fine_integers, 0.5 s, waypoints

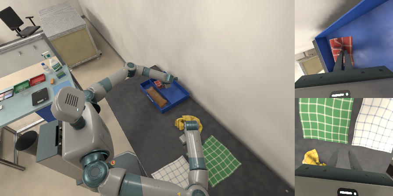R 593 -163 111, 0 0 -100, -98 -18 0, 38. L 708 519 34, 1 60 -80, -1 -80 -60, 6. Base. Camera 320 -497 1150, 12 63 -77, 93 -35 -13
59257,-16321,11082,24064,-20143,-9,3818,70793,51893,3371,-24977,166,-93,558,0,0,0

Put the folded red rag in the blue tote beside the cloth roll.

59267,-16332,11064,24066,-20145,-14,3818,70766,51861,3601,-24979,170,-84,3040,2,-11,-3
